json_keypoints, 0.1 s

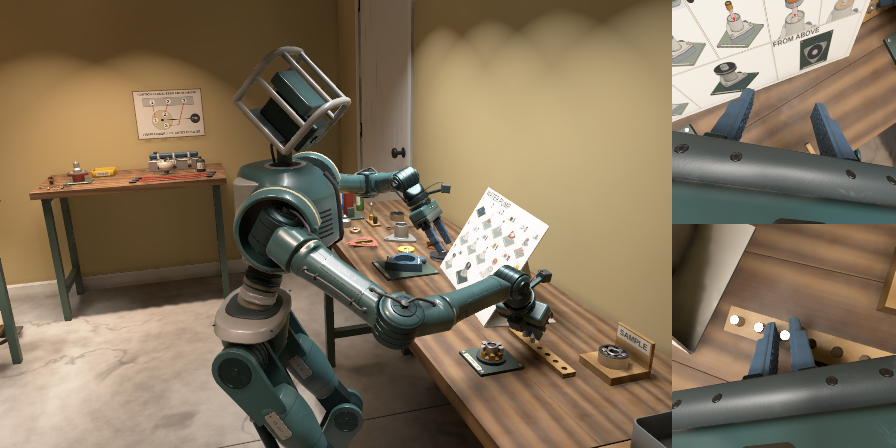R 621 -82 38, 39 45 -81, 76 -66 -1, 13. L 429 190 164, 51 -19 -84, -37 -93 -1, 63. Base. Camera 302 -1280 676, -11 95 -29, 99 11 -3
{"right": {"points": [575.1, -136.3, 134.7, 608.8, -71.3, 38.2, 633.8, -93.1, 38.0]}, "left": {"points": [368.0, 213.2, 265.0, 413.6, 151.3, 163.9, 444.3, 228.7, 164.6]}, "base": [0.0, 0.0, 0.000]}

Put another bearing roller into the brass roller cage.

{"right": {"points": [575.0, -136.1, 135.1, 610.9, -73.0, 38.5, 632.0, -91.3, 38.4]}, "left": {"points": [368.0, 213.0, 264.8, 413.6, 151.0, 163.7, 444.3, 228.5, 164.4]}, "base": [0.0, 0.2, 0.000]}
